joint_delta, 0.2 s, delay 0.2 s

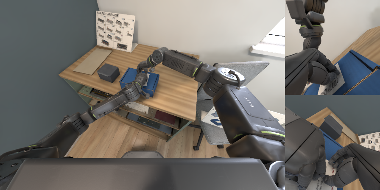R joints 78 21 -84 70 88 -49 -16, 618 1 890, 3 4 -100, 50 87 5, 26, tips 13 20 105, 18 59 105, 3 59 106, -11 59 102, -23 61 92. L joints 37 23 -60 108 -10 -55 56, 562 -20 885, 54 -20 -81, -76 29 -58, 0, tips 11 -41 102, 19 -42 106, 3 -44 106, -11 -42 102, -23 -44 92. Torso joints 680. Base. Head 0 54. Camera 122 0 1340, 58 0 -81, 0 -100 0

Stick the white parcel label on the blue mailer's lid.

R489498501489502511485499t495501500i500500500m500500500r500500500l500499500 L477523494551489475508500t502497499i499505498m501505498r500504500l500504500 B500500500 E500499
